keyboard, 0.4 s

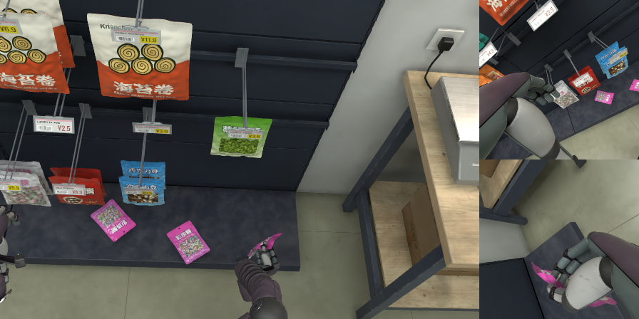R 299 1713 670, -2 25 97, 63 76 -18, 0, tips 16 35 139, 21 50 141, 4 50 140, -13 46 136, -27 48 121. L -383 1100 394, 0 100 0, 10 0 -100, 114, tips 15 24 137, 21 -109 141, 4 -109 140, -13 -110 136, -28 -111 118. Camera 1960, 10 85 51, 99 -12 0

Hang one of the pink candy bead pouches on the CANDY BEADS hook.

R> a25 r80 s2 i1 q11 l17
